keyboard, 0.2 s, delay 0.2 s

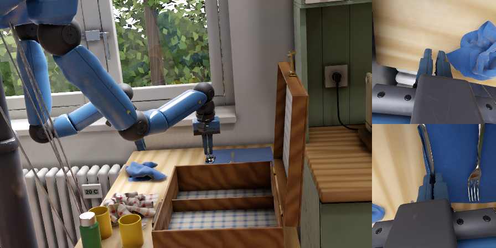R 25 599 1658, -1 99 11, 100 1 -1, 7. L -231 595 1757, 18 98 6, -10 7 -99, 10. Base. Camera 659, -3 28 96, 100 10 0

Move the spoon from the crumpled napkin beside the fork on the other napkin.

R> d31 f7 w11 e2 x7
